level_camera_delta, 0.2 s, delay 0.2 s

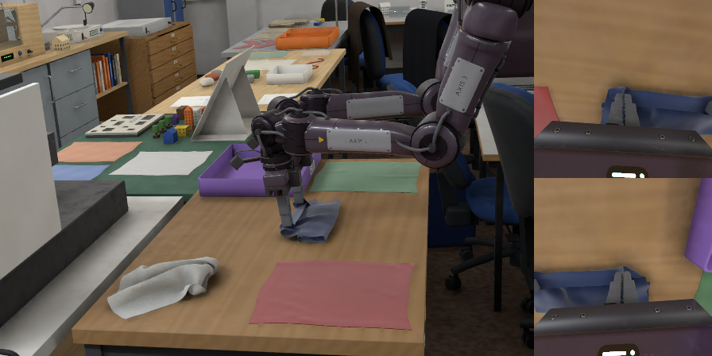R 36 583 1753, 11 99 -2, 20 0 98, 2. L 4 582 1601, 10 99 -2, 20 0 98, 2. Base. Camera 618, -2 29 96, 100 7 0

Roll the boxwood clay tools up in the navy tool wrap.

R499502500500500500499 L499502500500500500501 B500500500
